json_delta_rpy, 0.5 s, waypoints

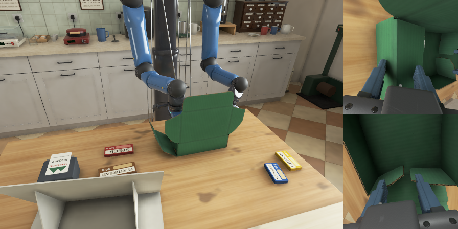R 477 -98 80, -7 0 -100, 100 2 -7, 53. L 480 123 78, 27 -54 -80, -14 -84 52, 52. Base. Camera 1283 -341 683, -82 23 -52, 26 97 2

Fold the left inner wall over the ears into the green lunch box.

{"right": {"position": {"x": 2.3, "y": -5.1, "z": -13.6}, "rotation": {"roll": -0.1, "pitch": 0.5, "yaw": 0.0}, "grip": 0.60}, "left": {"position": {"x": 5.1, "y": -5.1, "z": -24.9}, "rotation": {"roll": 22.0, "pitch": -12.9, "yaw": 7.3}, "grip": 0.43}, "base": {"forward": 0.0, "left": -0.1, "turn_left": 0.0}}
